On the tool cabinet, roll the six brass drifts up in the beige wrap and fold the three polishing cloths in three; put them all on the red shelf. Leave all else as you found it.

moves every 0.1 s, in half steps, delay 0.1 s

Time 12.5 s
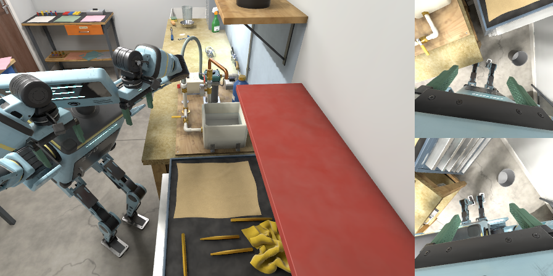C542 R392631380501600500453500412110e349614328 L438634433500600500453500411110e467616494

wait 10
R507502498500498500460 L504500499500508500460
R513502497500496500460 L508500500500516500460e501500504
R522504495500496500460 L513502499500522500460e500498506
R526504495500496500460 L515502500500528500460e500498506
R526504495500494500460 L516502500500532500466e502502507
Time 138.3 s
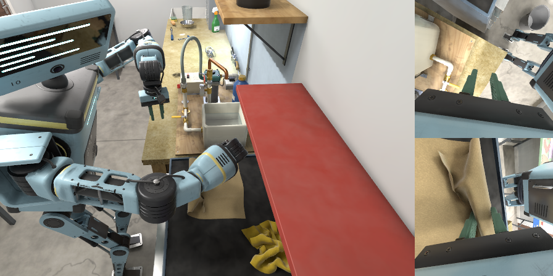C542 R487680388431572496428431495031e470627339 L448653454500600500405500468030e427601527

R486498498497500528500e505504535
R487498501498498522500e505502528
R489500501498498516500e504496524
R492500498499500512500e503488521
hold
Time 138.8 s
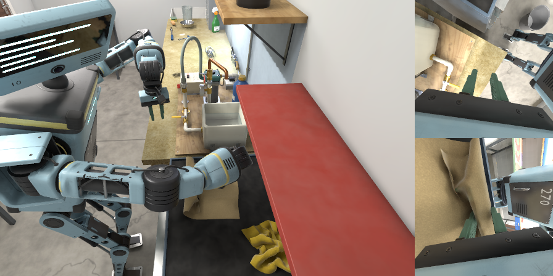C542 R484679388417556494444417496031e471626346 L448653454500600500405500468030e427601527

hold
hold
hold
R510496501498500499514e503486521
R524492502499500498508e502474540
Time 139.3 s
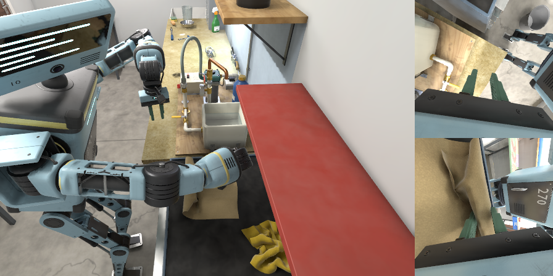C542 R484679388416554494446416496035e471624348 L448653453500600500405500468030e427601527

R531492502498500491500e502476532
R527498501499500487500e501484513
R525492500500500485500
R523490500502500486500
R514496502500500492500
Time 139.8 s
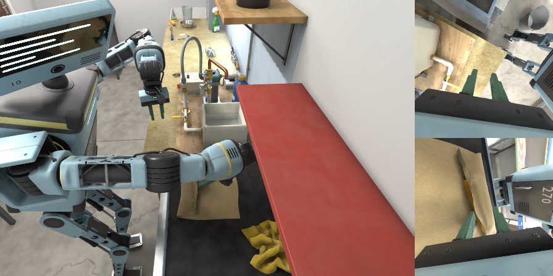C542 R491677389423563494437422496039e471620353 L448653453500600500405500468030e427601527

hold
hold
hold
R500498500502500492531
R502496501503500482500
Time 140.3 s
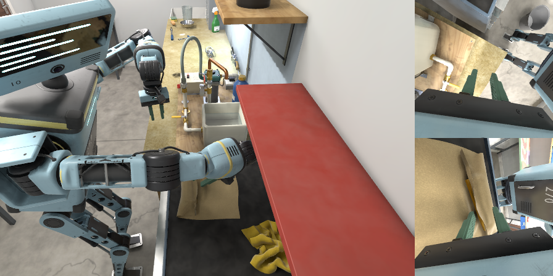C542 R492677389424564494436424496039e471619353 L448653454500600500405500468030e427601527

R506490502503500474500
R506490502504500470500
R504490501502500468500
R500492500503500466500
R498492499503500466500
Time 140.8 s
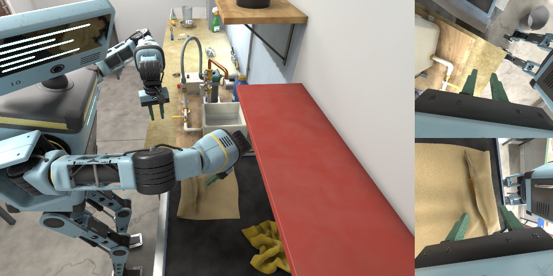C542 R493674389446584496416446494070e469606341 L448653454500600500405500468030e427601527

R498494499503500466500
R496496499503500464500e482470452
R494496498503500464500
R492494500503500466500
R492492500503500466500
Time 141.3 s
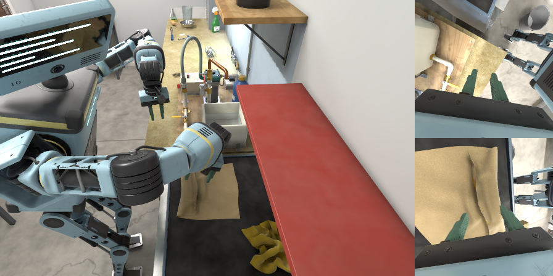C542 R492673389477597498403477493070e463596329 L448653453500600500405500468030e427601527

R494494500502500469500
R494496500502500476500
R496496501503500482500
R496496501502500486500
hold
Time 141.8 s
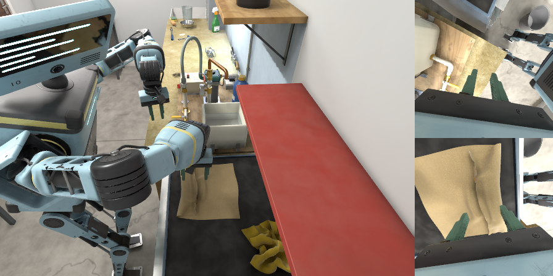C542 R490671389499600500400499493070e459591323 L448653454500600500405500468030e427601527

hold
R502502499500500500500
hold
R501500498500500500466 L502500499500500500506
R506500493 L514504487498502499500
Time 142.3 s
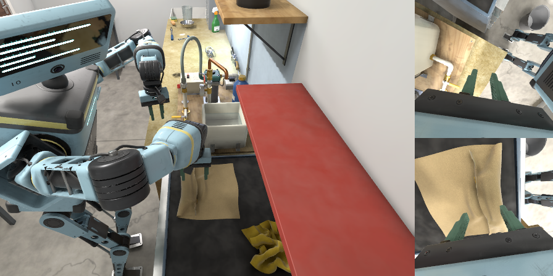C542 R490672389500600500400500493063e459590323 L448653453500600500405500468036e427601527

R512500487 L528508474496504499500
R518500480 L541512461496506499500
R523500475e499520481 L550514453496508499500
R524502473e499522479 L555518450494510498500
R526500474e498516483 L558518447495512497500
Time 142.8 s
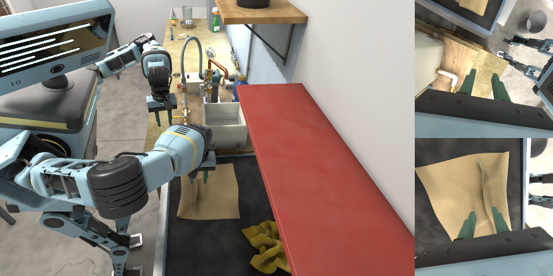C542 R495672383499600501400499493036e459594319 L460656443500600496403499475036e435604518

R528500474e497506489 L559518447495512497500
R528500474e498508491 L559516447494510498500
R527500476 L561518448492510498500
R529504477 L561522448493508496500
R531506477 L562524452494508498500
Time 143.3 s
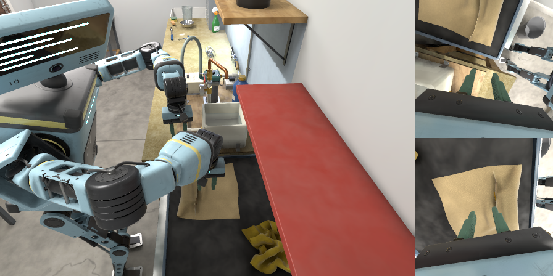C542 R503672376499600500400499493036e458596317 L476662429501600491401500484036e442609503

R532502480499500498500 L564524455492508498500
R532502480 L564526455492506498500
R532504482 L561526456492506498500
R529504485500502500500 L556522461494506498500
R524502488 L546520467495504497500
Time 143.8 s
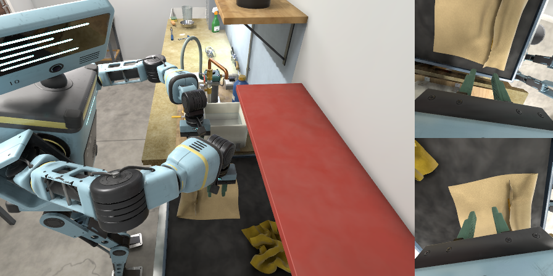C542 R511673371500600500400500493036e459599317 L493668417501599485400499491036e447616487

R517502490 L535514476497502497500
R512502493 L525510484496502499500
L513504491
hold
hold
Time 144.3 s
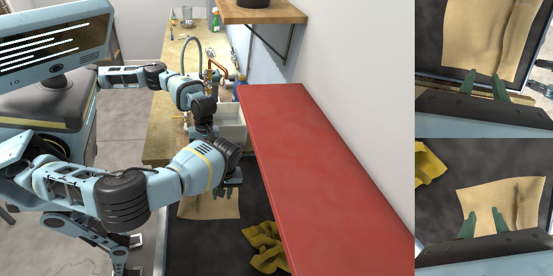C542 R514673370500600500400500493036e460600318 L499671413501598482400500492036e447618481

hold
R502496501 L502496501
Re501498498 Le505496503
R500496500e502506494 L500496500e510502509
R498500499e503518490 Le513514512
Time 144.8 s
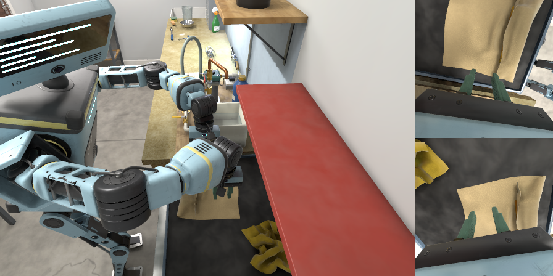C542 R514673370500600500400500493036e460600317 L499671413501598483400500492036e448619482

Re501518488 L500492500501500498500e512514509
Re503522490 Le513520507
Re503526490 Le513520507
R500500500e502530492 L500500500e513524506
R502498501e502528494 Le510522503
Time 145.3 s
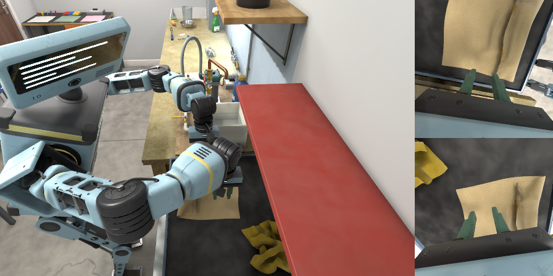C542 R514673370500600500400500494036e461607315 L499671413502598483400500492036e452624484

Re501524496 L500498500e508518502
R500500500e501518498 L500500500e504514501
R500504500e501514498 L500504500e504514499
Re500506500
hold
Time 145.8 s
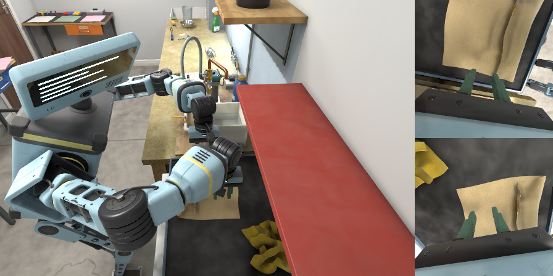C542 R514673370500600500400500493036e461612314 L499670413502598483400501492036e453628484

hold
hold
hold
hold
R501502502 L499502502
R502502507500498500500 L500502506 B500500498
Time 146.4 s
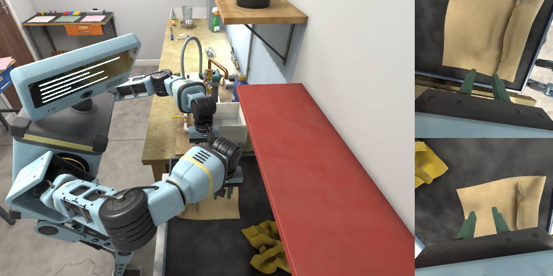C542 R514673370500600500400500493036e461612314 L499670413502598483400501492036e453628484

R503500513500496500500 L501500513500498500500 B500500494
R506500518500496500500 L499500518500496500500 B500500491
R506500524500496500500 L500500523500494500500 B500500488
R509502529500494500500 L499502527500494500500 B500500486
R510502534500494500500 L500500531500494500500 B500500484
